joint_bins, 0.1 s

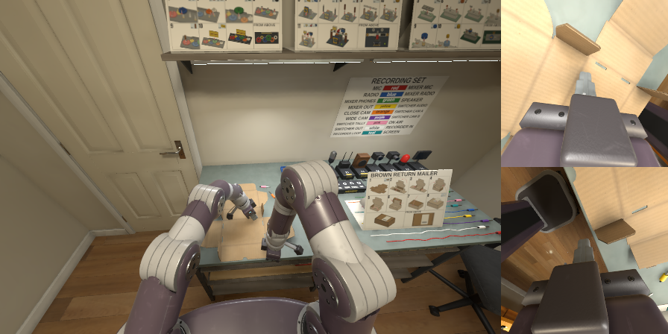R joints -14 18 33 123 18 6 -79, 313 -116 65, 0 3 -100, 97 -25 -1, 0. L joints -19 57 22 60 39 39 -80, 532 -71 28, 0 -42 -91, -93 -32 15, 0. Torso joints 766. Base. Head -5 40. Camera 27 -7 792, 77 -7 -64, -8 -100 0

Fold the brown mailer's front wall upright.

127 136 123 129 110 124 129 2 128 128 128 128 128 128 128 0 128 128 128 128 128 128
